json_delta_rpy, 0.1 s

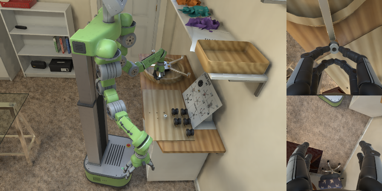R 326 -511 975, 0 0 -100, 86 52 0, 126, tips 18 -74 147, 18 74 147, -18 74 147, -18 -74 147. L 334 457 895, 1 0 -100, 94 -35 1, 18, tips 19 16 147, 18 -17 146, -18 -5 142, -18 5 142. Base. Camera 368 -1068 1978, -8 75 -65, 98 16 7

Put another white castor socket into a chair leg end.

{"left": {"position": {"x": 0.0, "y": 0.1, "z": -2.1}, "grip": 0.02}}
